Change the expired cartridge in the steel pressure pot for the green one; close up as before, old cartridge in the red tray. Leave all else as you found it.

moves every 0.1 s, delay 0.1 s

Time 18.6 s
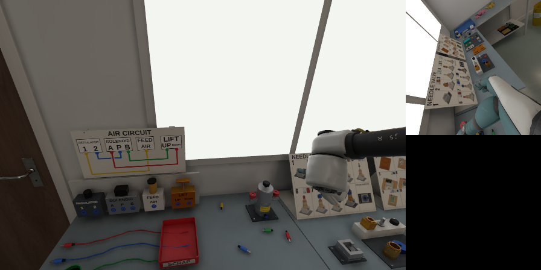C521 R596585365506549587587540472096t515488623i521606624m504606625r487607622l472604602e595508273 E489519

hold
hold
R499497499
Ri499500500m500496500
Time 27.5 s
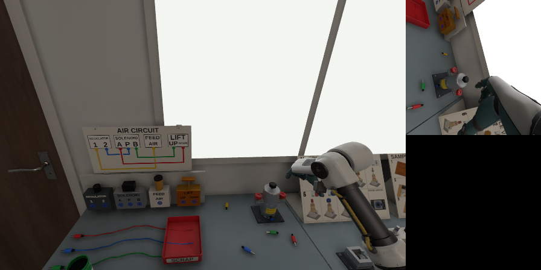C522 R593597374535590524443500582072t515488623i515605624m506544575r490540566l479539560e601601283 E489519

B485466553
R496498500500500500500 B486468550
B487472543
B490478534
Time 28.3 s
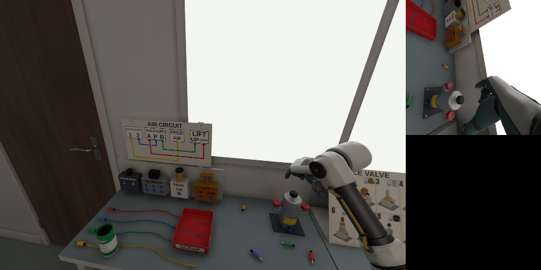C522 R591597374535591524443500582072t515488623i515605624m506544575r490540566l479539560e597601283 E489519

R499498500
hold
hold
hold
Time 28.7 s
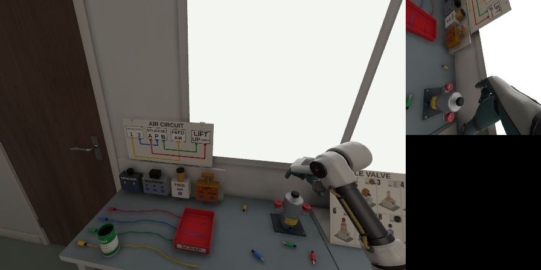C522 R592597374535591524443500582072t515488623i515605624m506544575r490540566l479539560e598601282 E489519

hold
hold
hold
E493505
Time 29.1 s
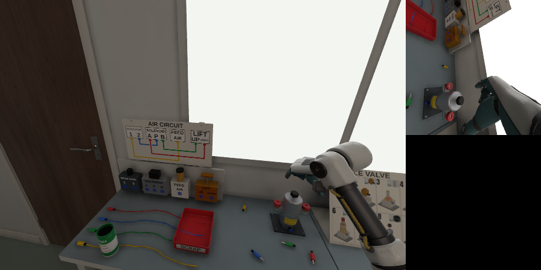C522 R592597374535591524443500582072t515488623i515605624m506544575r490540566l479539560e598601282 E489519

E471522
E443544
E423559
E424558
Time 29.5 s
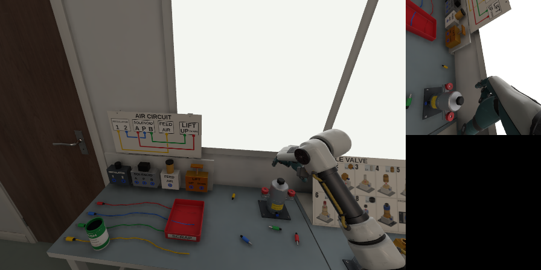C528 R570595387531591529432500573072t515488623i515605624m506544575r490540566l479539560e589599296 E480525

E447541
hold
hold
hold
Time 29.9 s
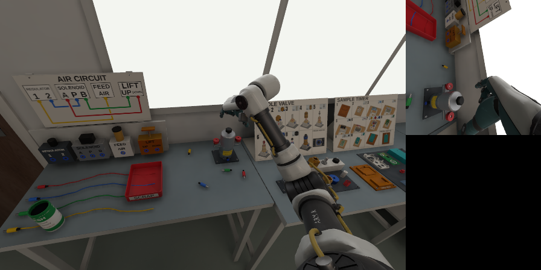C537 R533591400524591535417500556072t515488623i515605624m506544575r490540566l479539560e572595316 E467535

hold
hold
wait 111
R507506504498505503500t500502501i500496501
R513515510497511505500t500512502i500483502
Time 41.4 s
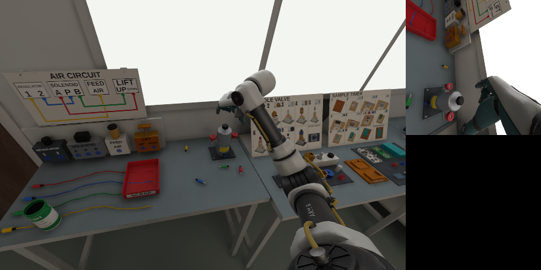C538 R533592401523591534418499558071t515488623i515605624m506544575r490540566l479539560e572595317 E467535

R516518512496515507500t500512501i500483501
R515517512495516507500t500513500i500487500
R514516511495516507500t500508500i500489500
R513515510495516507500i500488500
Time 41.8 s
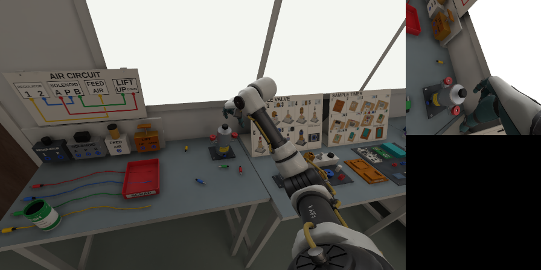C538 R539601406520596522433496574046t515504626i515586625m506544575r490540566l479539560e572596315 E467535

R513514509495516508500t500503498i500493500
R513515509495517508500t500509500i500495500
R512516508495517507500t500511500i500497500
R512516508495516507500t500511500
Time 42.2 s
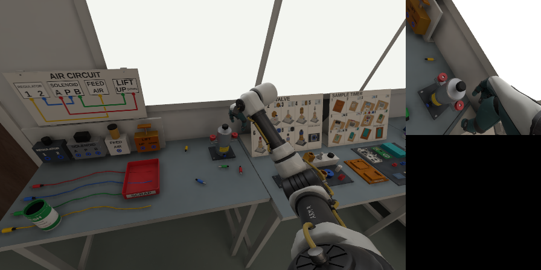C538 R544608410513599511454496588034t515511625i515577625m506544574r490540566l479539560e571597316 E467535

R512517509496516507500t500509499i501488498m500500499r500501499l500500499
R513519509496516507500t500502500i500499500m501500500r500501500l500500499
R511523508496515507500t500508499i500492499m500500499r500500499
R509525506496512506500t500500501i499506501m500500501r500500501l500500501
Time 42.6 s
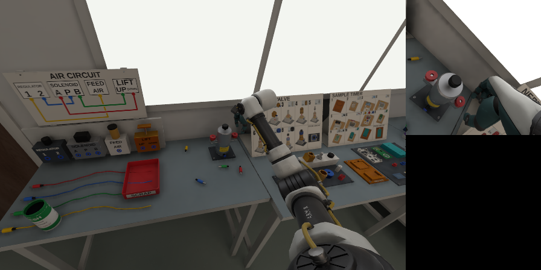C538 R549617414503600502475499597024t515519624i516571625m507544574r490540566l479539559e569598316 E467535

R505523502498507503500
R502518500500503501500t500497500
R500510498i500502500
hold
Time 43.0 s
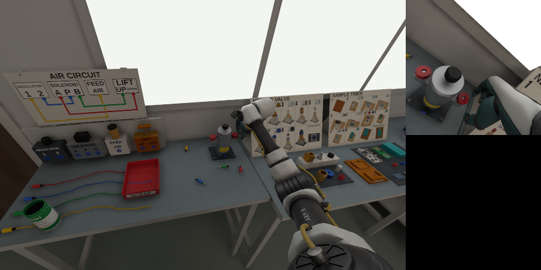C538 R550625414500600500481500598026t515519624i515575625m506544575r490540567l479539560e568600315 E467535

hold
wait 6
R495497491
R489497484
R481497485
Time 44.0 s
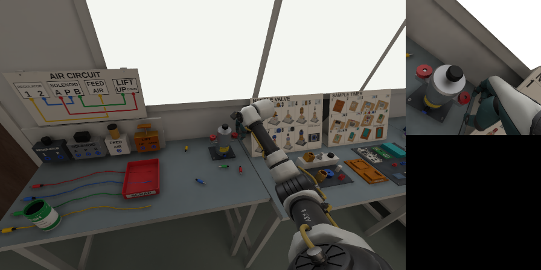C538 R549625412500600500481500598026t515518624i515575625m506544575r490540567l479539560e570602312 E467535

R475497493
R476498510i501496500
R485497525i502494500
R505497523
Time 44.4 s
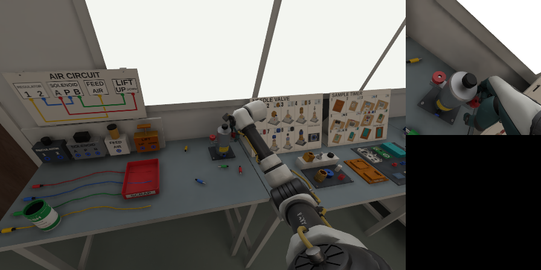C538 R541625414500600500481500598026t515518624i515576625m506544575r490540567l479539560e559603317 E467535

R521498510i500499500
R525498488t497504500i499500500
R517498473t493507500
R494498474
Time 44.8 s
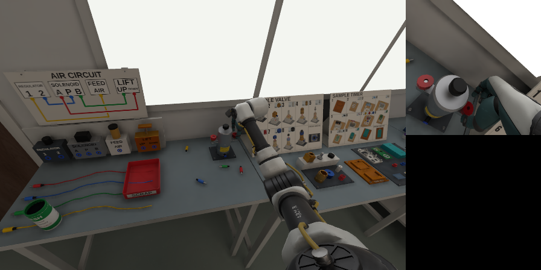C538 R548625415500600500482500598027t516517624i515575625m506544575r490540567l479539560e568602314 E467535

R477497486t500501500
R474498509
R484498525i502494500
R505498524t500499500
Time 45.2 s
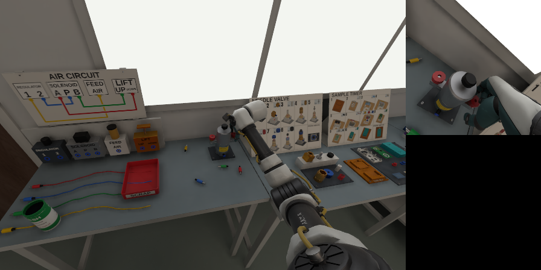C538 R541625414500600501481500598026t515519624i515576626m506544575r490540567l479539560e558603317 E467535

R522498510
R526498488
R517498473t493508499
R493498474
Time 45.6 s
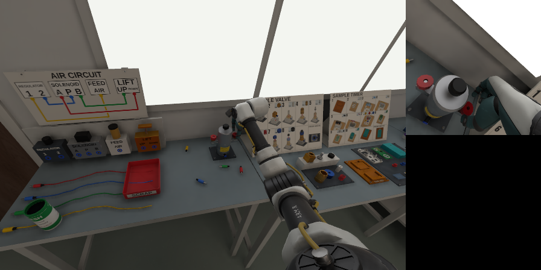C538 R548625415500600500482500598028t516516625i515575626m506544575r490540567l479539560e568601314 E467535

R476497486t500501500
R474498509
R484498525
R505498524
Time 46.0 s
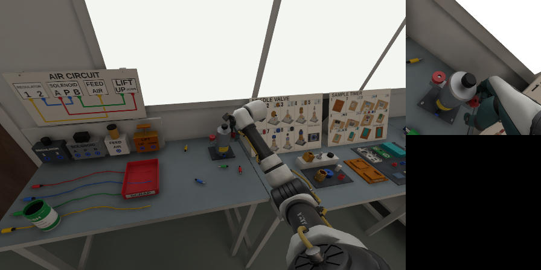C538 R541625414500600501481499598026t515518624i515576626m506544575r490540567l479539560e559603317 E467535

R522499510
R526498488
R517498473t493508500
R493498474
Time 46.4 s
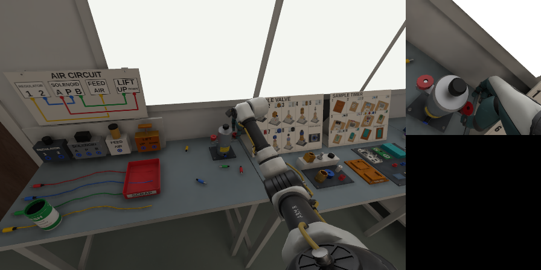C538 R548625415500600500482500598027t516517625i515575626m506544575r490540567l479539560e568601314 E467535

R476498487t500501500
R474498509
R484498524
R505498523
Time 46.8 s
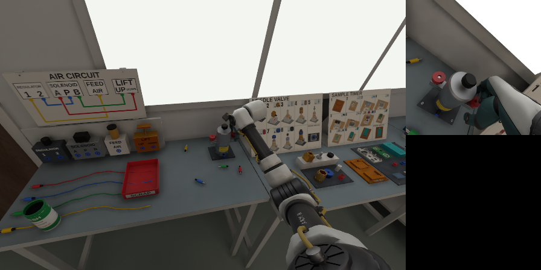C538 R541625414500600501481499598026t515519625i515576626m506544575r490540567l479539560e559603317 E467535

R522499510
R526497488
R517498473t492507499
R494499474t496504499
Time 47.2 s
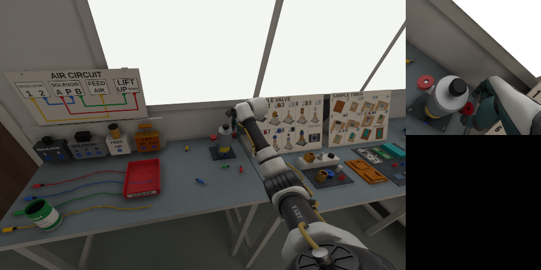C538 R548625415500600500482500598027t516517625i515575626m506544575r490540567l479539560e568601314 E467535

R477498487t499501500
R474498509t500499500
R483498525
R505497523
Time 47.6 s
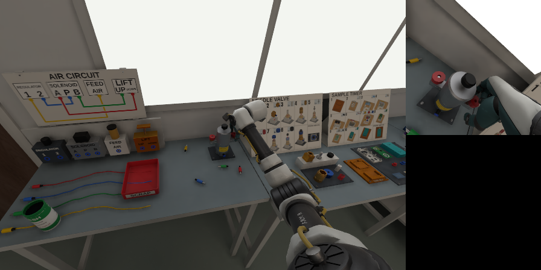C538 R541625414500600501481499598026t514519624i515576626m506544575r490540567l479539560e558603317 E467535

R522498510
R526498488t498504500
R517498473t494508500
R494498474t498504500
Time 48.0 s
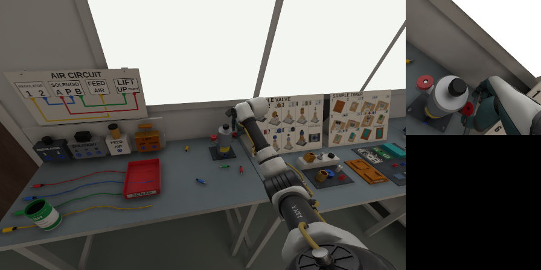C538 R548625415500600500482500598027t516517625i515575626m506544575r490540567l479539560e568601314 E467535

R477497486t500501500
R474498509
R484498525t500499500
R505498524
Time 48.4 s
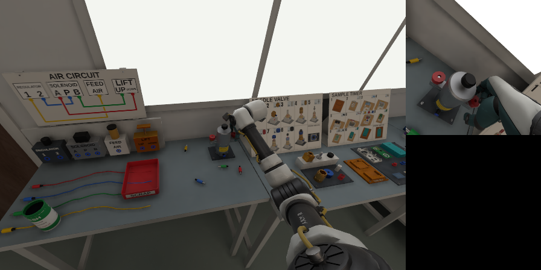C538 R541624414500600501481499598026t515519625i515576626m506544575r490540567l479539560e559603317 E467535

R521498513
R522498504
Rt493509499
Rt495510499
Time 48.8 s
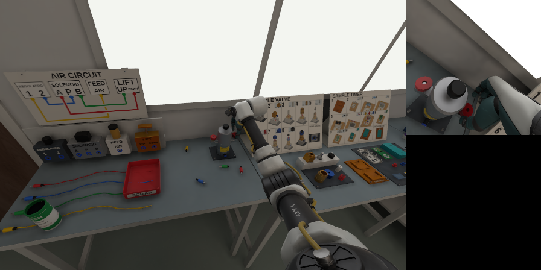C538 R547625419500600500481500598032t517512625i515575626m506544575r490540567l479539560e560600319 E467535

Rt497509499
R498497498
R505497488500500500500t501506499
R515497471
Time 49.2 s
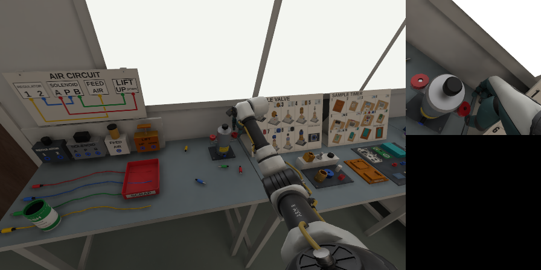C538 R547625419500600500481500598025t511519624i515575626m506544575r490540567l479539560e562600317 E467535

R505497467t503501500
R480498479t502497501
R467499502t502496501
R471499522
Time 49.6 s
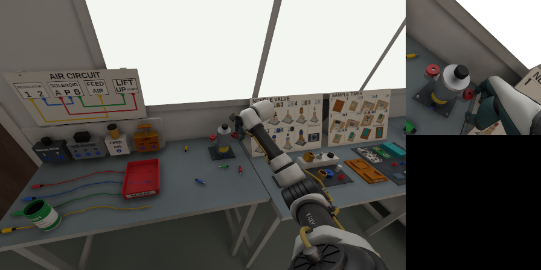C538 R544624410500600501482499598027t515521624i513582626m506544575r490540567l479539560e565604314 E467535

R494498528t500498500i501494499
R521498525i500499500
R533498505
R531498480t492510499i500501500
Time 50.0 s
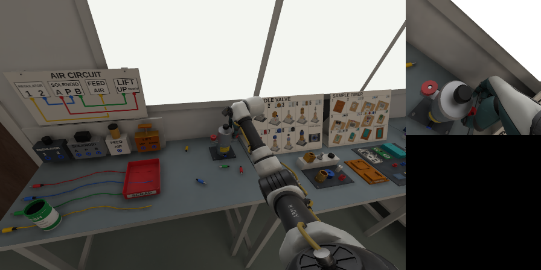C538 R546624420500600499481501598037t522507625i515575625m506544575r490540567l479539560e561599319 E467535

R512499464t494511499
R484498472t499503500
R464497491t501500500
R467497515
